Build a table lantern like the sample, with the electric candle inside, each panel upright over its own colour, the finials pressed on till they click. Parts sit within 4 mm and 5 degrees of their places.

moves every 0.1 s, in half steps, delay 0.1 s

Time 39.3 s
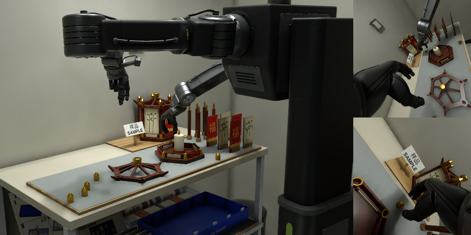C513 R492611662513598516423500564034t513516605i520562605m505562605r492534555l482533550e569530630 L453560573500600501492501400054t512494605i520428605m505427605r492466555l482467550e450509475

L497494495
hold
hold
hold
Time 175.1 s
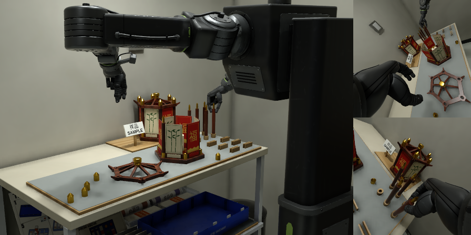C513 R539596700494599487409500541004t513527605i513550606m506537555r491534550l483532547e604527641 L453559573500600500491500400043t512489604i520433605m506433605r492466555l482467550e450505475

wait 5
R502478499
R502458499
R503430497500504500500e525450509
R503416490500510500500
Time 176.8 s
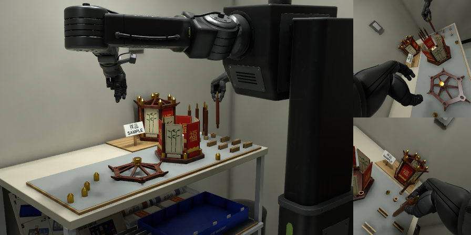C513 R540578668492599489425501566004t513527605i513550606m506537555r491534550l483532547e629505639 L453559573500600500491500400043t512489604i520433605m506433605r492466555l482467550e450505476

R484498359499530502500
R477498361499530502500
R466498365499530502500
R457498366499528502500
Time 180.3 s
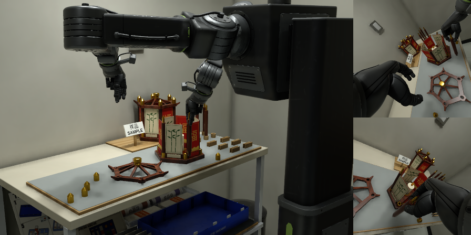C513 R508585601486599499475498597004t513527605i513550606m506537555r491534550l483532547e558497625 L452559572500600500491501400043t512489604i520433605m506433605r492466555l482467550e450505476

R487504557e521496516
R489504551e517496513
R492502537e511496507
R495502526
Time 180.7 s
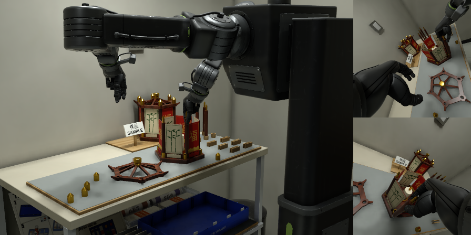C513 R506586609486599499475497597004t513527605i513550606m506537555r491534550l483532547e561497627 L452559573500600500491500400043t512489604i520433605m506433605r492466555l482467550e450505476

R498502514
R500504506
R503508503
R504510501
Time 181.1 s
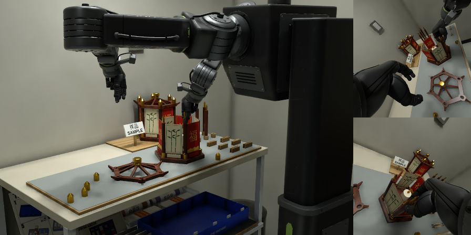C513 R505587611486599499475497597004t513527605i513550606m506537555r491534550l483532547e562497627 L452559572500600500491501400043t512489604i520433605m506433605r492466555l482467550e450505476

R504514499
R502518499
R502520499
R502518499
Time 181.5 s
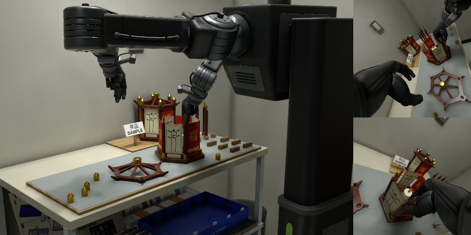C513 R506589611486599499475497597004t513527605i513550606m506537555r491534550l483532547e561500627 L452559573500600500491500400043t512489604i520433605m506433605r492466555l482467550e450505476

R502514499
hold
R504504501
hold
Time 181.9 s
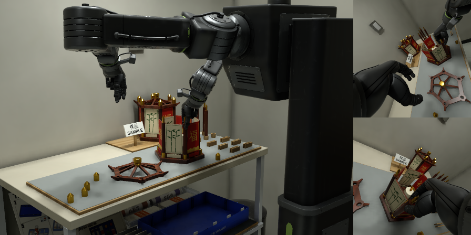C513 R505592611486599499475497597004t513527605i513550606m506537555r491534550l483532547e561501627 L452559573500600500491500400043t512489604i520433605m506433605r492466555l482467550e450505476

hold
R502498499
hold
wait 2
Rt501504499i501496499l500499501
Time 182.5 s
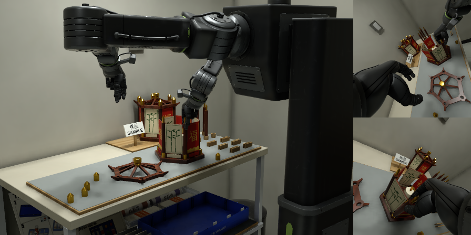C513 R506592611486599499475497597004t513527605i513550606m506537555r491534550l483531547e561501627 L452559573500600500491500400043t512489604i520433605m506433605r492466555l482467550e450505476

Rt500501500i500499500l500500501
Rt500499500i500501500l500501500
Rt500499500i500501500l500501499
Rt500498500i500502500
Rt500497500i500503500
Rt500495500i499506500m500500501r500500501l501500501
Ri499506500m500499503r500499502
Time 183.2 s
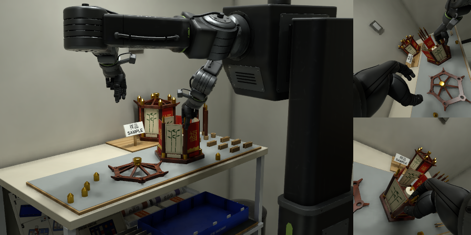C513 R506592611486599499475497597011t513523605i513555606m506537556r491534550l482532547e561501627 L452559573500600500491500400043t512489604i520433605m506433605r492466555l482467550e450505476

Rr500498503
Ri500502499m500499503l500500501
Ri500500499m500500502r500500502l500500501
Rm500500502
Rm500500502r500500501l500500501
Rr500500501l500501501
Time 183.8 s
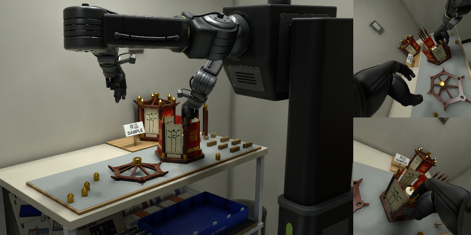C513 R506592611486599499475497597014t513520605i512559605m506535561r491533554l482532549e561501627 L452559573500600500491500400043t512489604i520433605m506433605r492466555l482467550e450505476

R502496501m500501501r500500501
R504480501m500501501
R504460501r500501501l500500501e508464500
R506440508500498500500
R511434522500496500500
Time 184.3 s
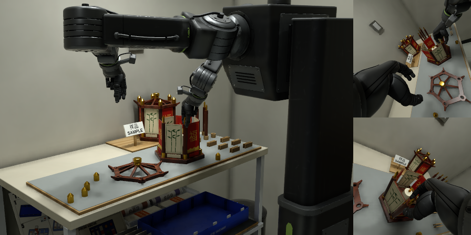C513 R506587612486599499475497597015t513520605i512559605m506536562r492534555l482533550e562497628 L452559573500600500491500400043t512489604i520433605m506433605r492466555l482467550e450505476

R520448555498492499500
R533468587498488499500e590488549
R542486615498486499500e613506559
R546492628500484500500e629528561
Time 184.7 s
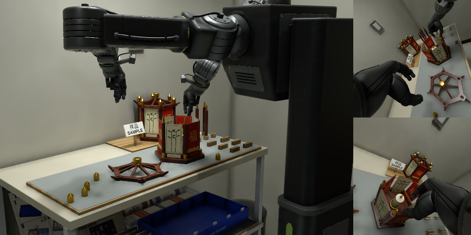C513 R510580626487599497468498595015t513520605i512559605m506536562r492534555l482533550e575493634 L452559573500600501491501400043t512489604i520433605m506433605r492466555l482467550e450505476

R547496633500484500500e636542555
R547496633500482500500e636550542
R549498633500482500500e621540528
R549496633499482502500e603534517
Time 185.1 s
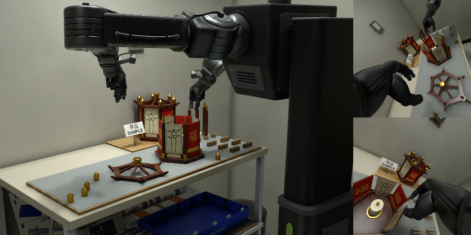C513 R517580645487599496460499592015t513520605i512559605m506536562r492534555l482533550e596499641 L453559573500600500491501400043t512489604i520433605m506433605r492466555l482467550e450506475

R549496635500482500500e591526510
R547498635500482500500
R547500635500478500500e560526501
R547500633498478499500
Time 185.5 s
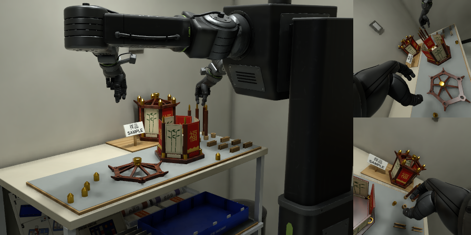C513 R524580666488599493450500587015t513520605i512559605m506536562r492534555l482533550e609503643 L453559573500600500491501400043t512489604i520433605m506433605r492466555l482467550e450505475

R545500626499480502500
R541500617501486502500e512524501
R533506594501492502500e504528501
R525508569
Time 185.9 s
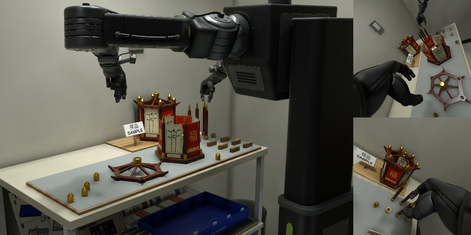C513 R531580686489599491442500582015t513520605i512559605m506536562r492534555l482533550e613506643 L453559573500600500491500400043t512489604i520433605m506433605r492466555l482467550e450505475

R516508540
hold
hold
hold
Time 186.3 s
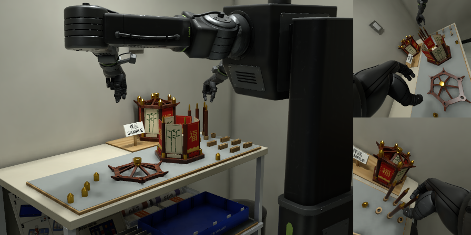C513 R533582691488599492442500581015t513520605i512559605m506536562r492534555l482533550e613508643 L453559573500600500491500400043t512489604i520433605m506433605r492466555l482467550e450505475

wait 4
R501498498
hold
R499498498
hold
hold
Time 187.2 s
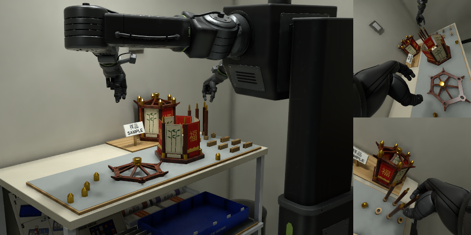C513 R532581691488599492442500581015t513520605i512559605m506536562r492534555l482533550e612508643 L453559573500600500491500400043t512489604i520433605m506433605r492466555l482467550e450505476

hold
R499518498
R495538497
R493556496
R495560497
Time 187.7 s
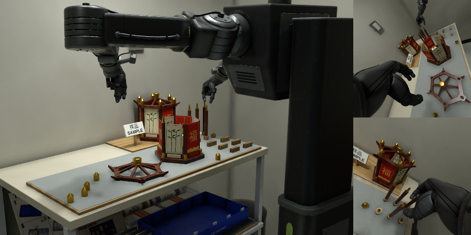C513 R532585691488599492442500581015t513520605i512559605m506536562r492534555l482533550e610511643 L453559573500600500491500400043t512489604i520433605m506433605r492466555l482467550e450505476

R497558497
R501552498
R501536498
hold
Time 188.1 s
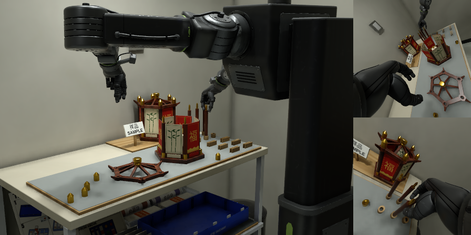C513 R531594691488599491442500581015t513520605i512559605m506536562r492534555l482533550e607516643 L453559573500600500491500400043t512489604i520433605m506433605r492466555l482467550e450505475

hold
R502500499
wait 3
Rt500504499i500498500
Rt500506499i500496500
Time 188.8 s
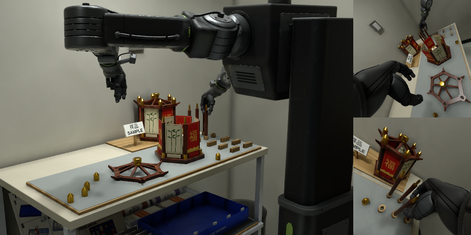C513 R531596691488599492442500581014t513521605i512558605m506536562r492534555l482533550e607517643 L453559573500600500491500400043t512489604i520433605m506433605r492466555l482467550e450505475

Rt500505500i500496500
Rt500503500i500496500
Rt500503500i501496500
Rt500504500i501496500
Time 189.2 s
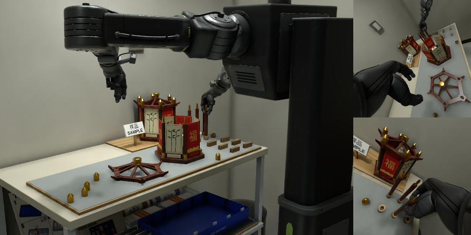C513 R531596691488599492442500582007t513526604i513554605m506536562r492534555l482533550e607517643 L453559573500600500491500400043t512489604i520433605m506433605r492466555l482467550e450505475

Ri501496500
Rt500500499i500499500
Rt500504498i500495498l501500499
Rt501509497i501491497m500500498r500500497l501500498
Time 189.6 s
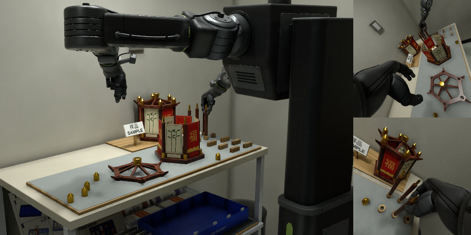C513 R531596691488599492442500582005t513527604i513552605m506536562r492534555l482533550e607517643 L453559573500600500491500400043t512489604i520433605m506433605r492466555l482467550e450505475

Rt501512497i502489496m500500497
Rt501511497l501500498
Rm500500497r500500498l501500498
Rr500500498
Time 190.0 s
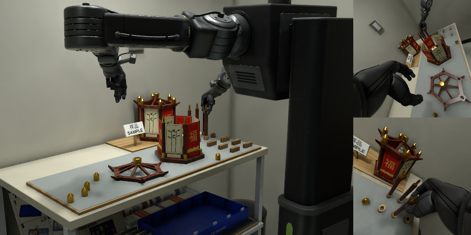C513 R531596691488599492442500582003t513528604i514551605m506536559r492534553l483533548e607517643 L453559573500600500491500400043t512489604i520433605m506433605r492466555l482467550e450505475

Rm500500497r500500498l500500498
hold
Rm500500497r500500498l500500498
Rl501499501
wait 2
Rl501500501
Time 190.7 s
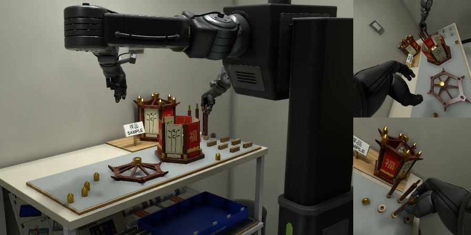C513 R531596691488599492442500582003t513528604i514551605m506536554r492533550l483531547e607517643 L453559573500600500491500400043t512489604i520433605m506433605r492466555l482467550e450505475

hold
Rl501499501
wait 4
R503478497e499484502
R501454496
R498426493500496500500
R491406487500490500500
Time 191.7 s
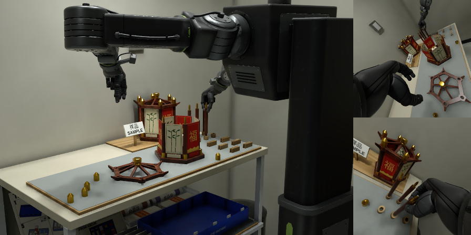C513 R530589690488599492441500581003t513528604i514551605m506536554r492533550l483531547e609513643 L453559573500600500491500400043t512489604i520433605m506433605r492466555l482467550e450505475

R484388481500484500500
R478374475500482500500e511442499
R466370466500478500500
R454374455500476500500
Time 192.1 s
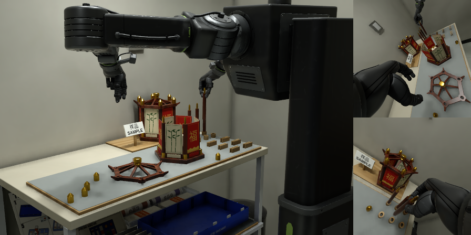C513 R527572688489599491435499576003t513528604i514551605m506536554r492533550l483531547e612504643 L453559573500600500491500400043t512489604i520433605m506433605r492466555l482467550e450505475

R436392437498474499500
R421412423498472499500
R408438411500472500500e441472497
R401460405500472500500e431476494
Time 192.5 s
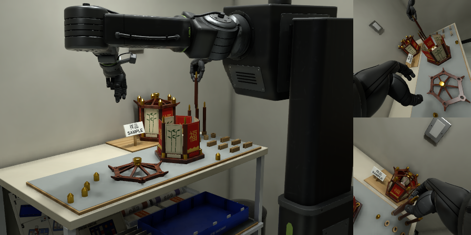C513 R515556677491599489424500565003t513528604i514551605m506536554r492533550l483531547e607498642 L453559573500600500491500400043t512489604i520433605m506433605r492466555l482467550e450505476

R396478400500474500500e422482491
R396490400500476500500e414492489
R396502400500474500500e409502486
R396514400500474500500e405514483
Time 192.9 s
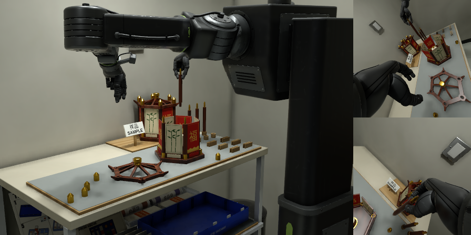C513 R498554661493599489415500553003t513528604i514551605m506536554r492533550l483531547e594495640 L452559573500600500491500400043t512489604i520433605m506433605r492466555l482467550e450505476

R400530403499472502500e404526481
R404548408499474502500e405536477
R420576421499474502500e411552476
R435598435499476502500
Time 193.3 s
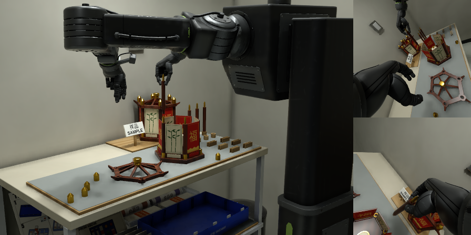C513 R480563645495599487408501538003t513528604i514551605m506536554r492533550l483531547e579500637 L452559572500600500491500400043t512489604i520433605m506433605r492466555l482467550e450505475

R453612452499478502500
R466614464499480502500
R480600476499484502500
R490580485
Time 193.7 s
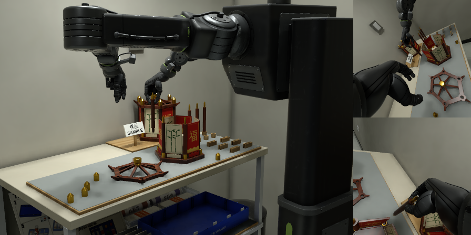C513 R474579639497599486404501529003t513528604i514551605m506536554r492533550l483531547e570513634 L452559573500600500491500400043t512489604i520433605m506433605r492466555l482467550e450505476

R496548493501494502500
R501524496
hold
hold
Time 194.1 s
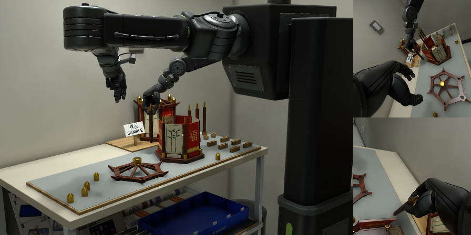C513 R473585638496599486403500526003t513528604i514551605m506536554r492533550l483531547e568517632 L452559573500600500491501400043t512489604i520433605m506433605r492466555l482467550e450505475

hold
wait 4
R506496502
hold
hold
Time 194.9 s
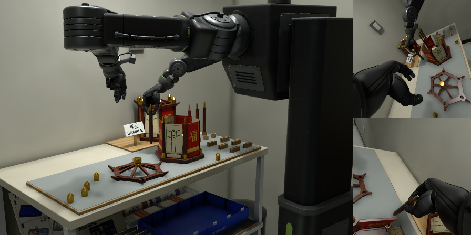C513 R473585638496599486403500526003t513528604i514551605m506536554r492533550l483531547e569517633 L452559573500600500491500400043t512489604i520433605m506433605r492466555l482467550e450505476

hold
hold
R509500496501500498500
R516504496499500496500e502492501
R524504494
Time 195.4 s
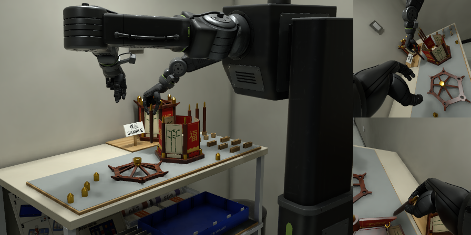C513 R474585638497599486403501526003t513528604i514551605m506536554r492533550l483531547e569517633 L452559573500600500491500400043t512489604i520433605m506433605r492466555l482467550e450505476

R531506494
R533504492
R531504492
R525502492
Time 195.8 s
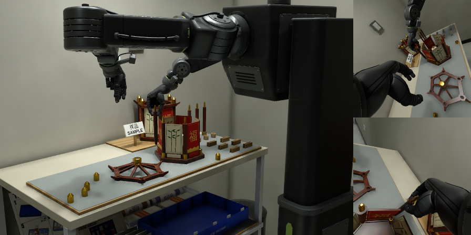C513 R478586637498599486404502526003t513528604i514551605m506536554r492533550l483531547e572515635 L452559573500600500491501400043t512489604i520433605m506433605r492466555l482467550e450505475

R518502494
R511504497
R506504500
R504508499
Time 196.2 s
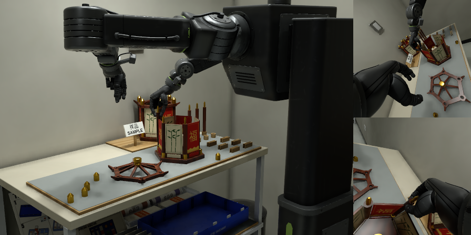C513 R480587637498599486404502526003t513528604i514551605m506536554r492533550l483531547e573515635 L452559573500600500491501400043t512489604i520433605m506433605r492466555l482467550e450505475

R504510499
R505514497
R504518499
R504522499t500506498l500499502
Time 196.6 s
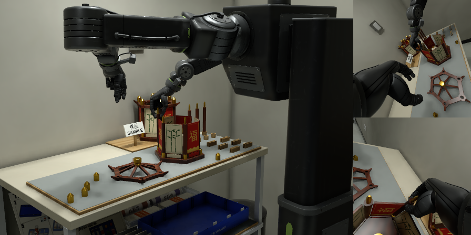C513 R480588637498599486403502526002t513529604i514551605m506536554r492533550l483531547e573515635 L453559572500600501491501400043t512489604i520433605m506433605r492466555l482467550e450505475

R502526499
R502528501t500505499
R502530501
hold
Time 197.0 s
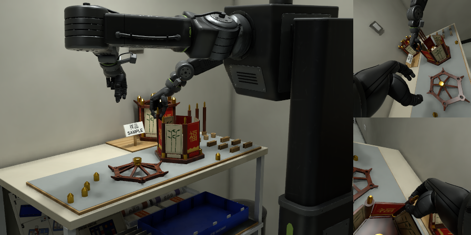C513 R480588636498599486404501526002t514529603i514552605m506536554r492534549l483530549e573516635 L453559572500600501491501400043t512489604i520433605m506433605r492466555l482467550e450505476

hold
Rt499503500
hold
Rt499502500
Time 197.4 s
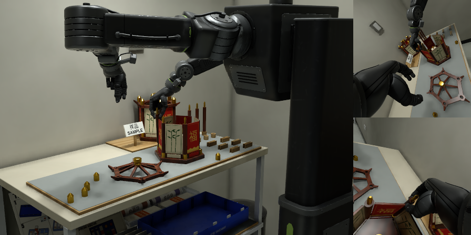C513 R480588636498599486404501526002t515530603i514552605m506536554r492534549l483530549e572517635 L453559572500600501491501400043t512489604i520433605m506433605r492466555l482467550e449505476

hold
R506524502
R506516502
R506508502t498502500
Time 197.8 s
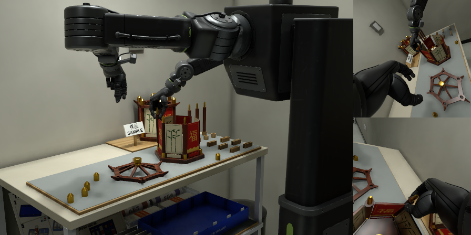C513 R480588636498599486404502526002t516529603i514552605m506536554r492534549l483530549e573517635 L453559572500600501491501400043t512489604i520433605m506433605r492466555l482467550e450505476

R506500502
R504492501
R502484499t499504499
R496480499t500504499i501492497
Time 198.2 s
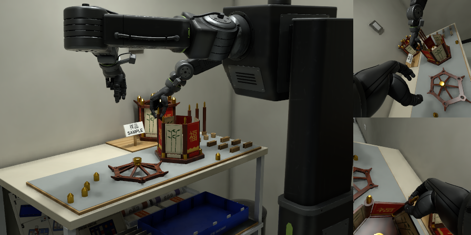C513 R480588637499599486404502526004t514526604i514549604m506536554r492534549l483530549e573516635 L452559573500600500491500400043t512489604i520433605m506433605r492466555l482467550e450505476

R485480502t501506499
R474486505i501494498
R464492509t501507498
R462496511
